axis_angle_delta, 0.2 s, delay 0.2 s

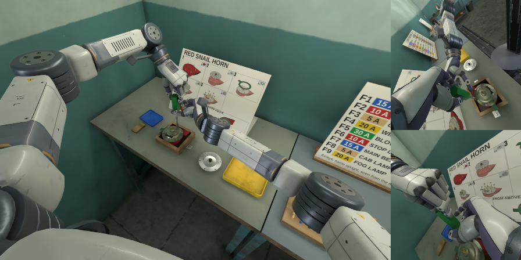R 599 322 165, -4 95 -31, 100 4 0, 23, tips 15 20 124, 15 74 126, 6 44 74, -10 40 66, -22 39 59. L 598 326 207, 0 1 -100, 16 99 1, 11, tips 14 -28 124, 16 -63 125, 7 -43 66, -10 -41 58, -22 -41 53. Base. Head 24 48. Camera 123 31 646, 61 27 -74, 41 -91 0

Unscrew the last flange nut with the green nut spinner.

right position: -0.1 0.1 0.0; gripper: 2.3; thumb: 0.0 0.0 0.0; index: 0.0 0.1 0.0; middle: 0.0 0.0 0.0; ring: 0.0 0.0 0.0; little: 0.0 0.0 0.0
left position: 0.1 0.2 0.0; rotation: -0.01 -0.01 1.00 47.3; gripper: 0.0; thumb: 0.2 -1.4 -0.4; index: 0.2 1.3 -0.4; middle: 0.0 -0.1 -0.3; ring: -0.1 -0.2 -0.2; little: 0.0 -0.1 -0.2
base: 0.0 0.0 0.0
head: -0.1 0.0
